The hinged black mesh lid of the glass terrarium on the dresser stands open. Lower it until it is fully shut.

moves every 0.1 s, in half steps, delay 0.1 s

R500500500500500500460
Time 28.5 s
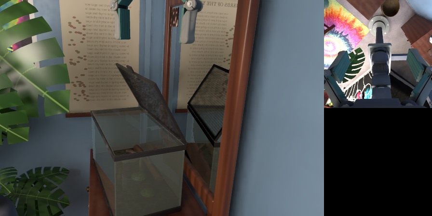C516 R499502344500600500586500449096e464471283

R502502517503500499460
R506504544506498497460
R510510574510496494500
R514512596515494494500
R515516606517494493500
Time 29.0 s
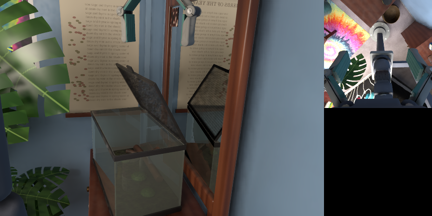C516 R500503353502600504587500450095e466471288

R516518609518494492460
R514520608518494492460
R514522608518494492460
R514524608518494492460
R514528608518494492460
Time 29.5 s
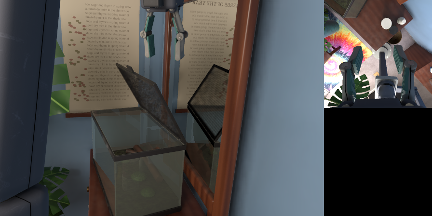C516 R505509385509597520590501456050e474473304

R515530606518494492460
R515534606518494492464
R514538603516494491500
R513540601518494492500
R514542596517494493500
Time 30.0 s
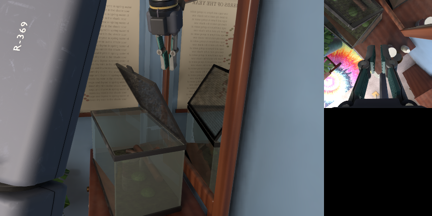C516 R508518414515592535592500461005e479479322

R513544589515496492500
R511538572513496493500
R508528552512496495500
R504518530
hold
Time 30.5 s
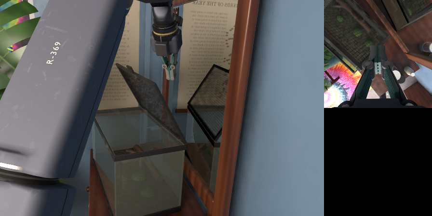C516 R511528433517587546593500464000e482487335

R501500503
hold
hold
R496512498
R488530498
R479540497
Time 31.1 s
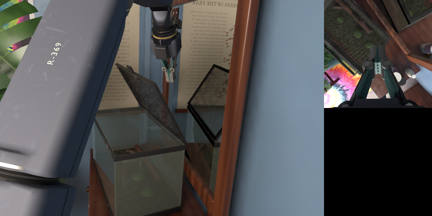C516 R511531434518587547593500464000e482487335

R472540494
R466534488
R463528484
R456532481
R449540477
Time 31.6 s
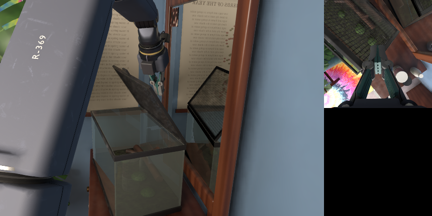C516 R502540431518586547593500464000e478484332

R441554475
R439566474
R443574476
R448580478
R457582483
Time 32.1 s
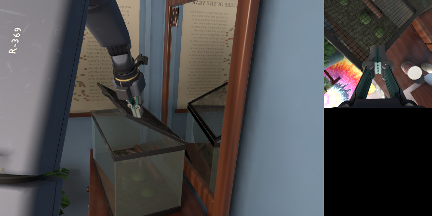C516 R486557425518586547593500464000e472481328

R466580488
R474570493
R482558495
R490542497
R492530498
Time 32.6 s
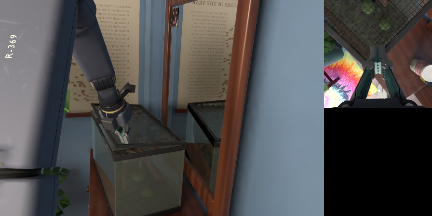C516 R479575422518587547593500464000e466484334

R496518500
R497512501
R500506500
R500504500
R500504500
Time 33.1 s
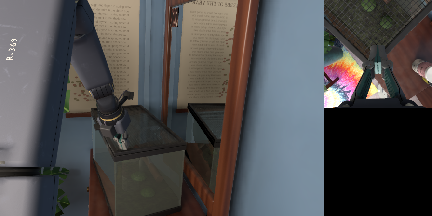C516 R478581422518587547593500465000e465486336

R499506502
R499508502
R497510501
R497512501
R497514501
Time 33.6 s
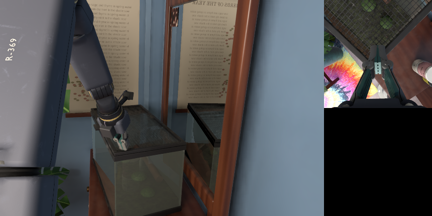C516 R478581422518586547593500464000e465486336

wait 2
R497500496500500500540
R498482492500500500540
R499460486500500500540
R499446477500500500540
R498444470500500500540
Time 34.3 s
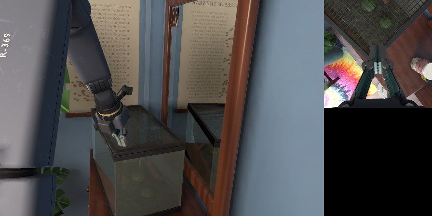C516 R477575420518586547593500464002e465484333

R497448464499500502540
R497452460497500501540
R498454458500500500540
R496462457500500500540
R497468460498500499540
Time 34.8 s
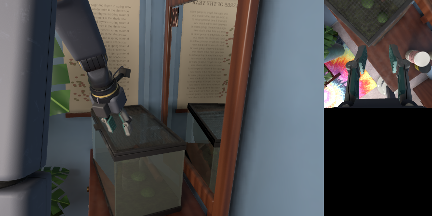C516 R477561409518586547593500464040e466476318

R498476467498500499540
R499484477500500500540
R500492488500500500540
R499498497500500500540
R500500500500500500540
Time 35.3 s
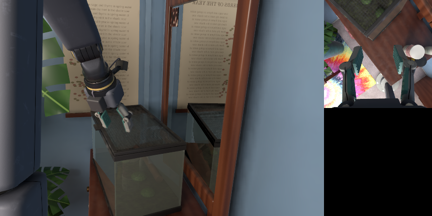C516 R476556402518587547593500464058e466473309

R500500500500500500533
hold
hold
hold
hold
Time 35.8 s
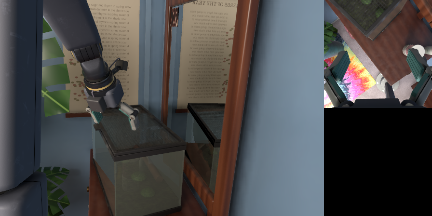C516 R476556402518587547593500465096e466473309

hold
hold
hold
hold
hold
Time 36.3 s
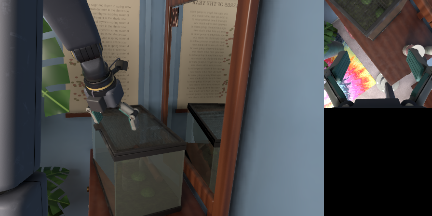C516 R476556402518587547593500465096e466473309

hold
hold
hold
hold
hold
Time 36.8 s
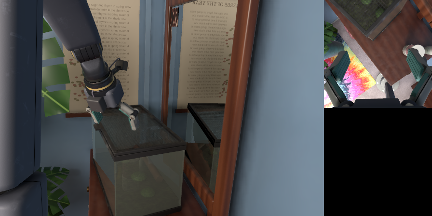C516 R476556402518587547593500465096e466473309

done
